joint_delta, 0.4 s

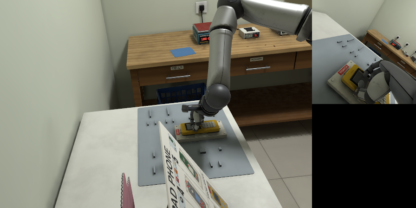R joints 115 45 32 116 67 81 -2, 432 -276 848, 26 -5 -97, -18 -98 0, 5, tips 16 26 87, 16 51 89, 5 37 59, -8 34 53. Torso joints 778. Base. Camera 696 491 1418, -16 -85 -50, -97 24 -9

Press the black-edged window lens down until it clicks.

R521507498516507511496512t498489508i498512506m500500501r500500501 B500500500
